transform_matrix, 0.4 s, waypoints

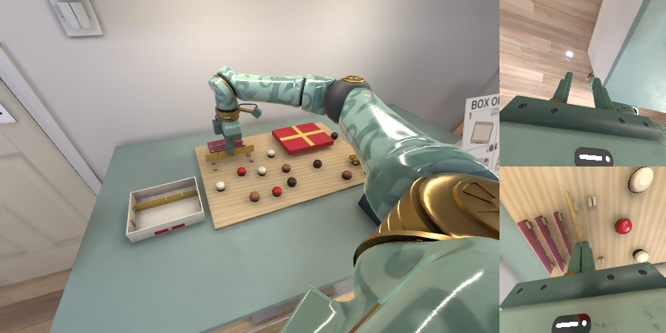R 590 -388 850, 2 1 -100, -90 45 -1, 1. L 551 201 899, 0 -1 -100, -45 -89 1, 38. Base. Head -46 42. Camera 189 -61 1237, 51 -54 -67, -72 -69 0
right matrix: -0.445 -0.895 0.018 0.590 -0.895 0.446 0.008 -0.388 -0.015 -0.012 -1.000 0.850; gripper: 0.001
left matrix: 0.895 -0.446 -0.001 0.551 -0.446 -0.895 -0.006 0.201 0.002 0.005 -1.000 0.899; gripper: 0.038
base: 0.000 0.000 0.000
head: -0.810 0.727

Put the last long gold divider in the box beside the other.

right matrix: -0.445 -0.895 0.017 0.577 -0.895 0.445 0.007 -0.317 -0.014 -0.012 -1.000 0.891; gripper: 0.000
left matrix: 0.895 -0.446 0.000 0.551 -0.446 -0.895 -0.006 0.201 0.002 0.005 -1.000 0.899
head: -0.808 0.727
